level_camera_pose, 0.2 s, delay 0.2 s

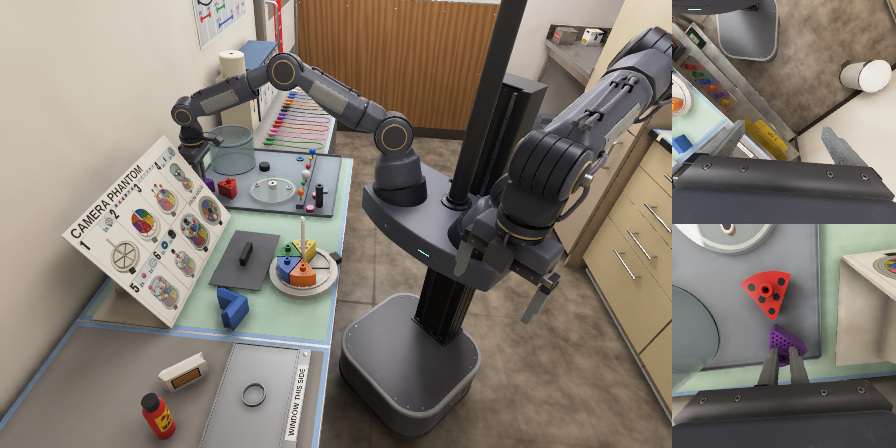R -410 689 1057, 0 100 1, -13 1 -99, 14. L 261 450 399, 0 100 0, 64 0 -77, 110. Base. Camera 758, 2 63 77, 100 -4 0
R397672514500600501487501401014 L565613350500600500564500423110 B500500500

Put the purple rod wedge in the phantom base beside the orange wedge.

R399655513500600501509500400000
